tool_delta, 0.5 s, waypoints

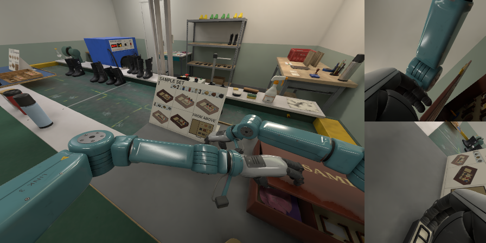R 157 470 389, 6 100 4, -79 3 61, 45, tips 15 17 124, 21 76 125, 4 78 125. L 269 324 159, 73 68 -6, -68 73 6, 36, tips 14 -22 124, 21 -73 125, 4 -73 125. Base. Head 0 37. Camera 491, 0 60 80, 100 0 0

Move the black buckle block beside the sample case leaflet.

R500500500500500500486t500506500i500496500m500498500 L500500500500500500499t502500501i500500500m499500500 B500500500 E500500
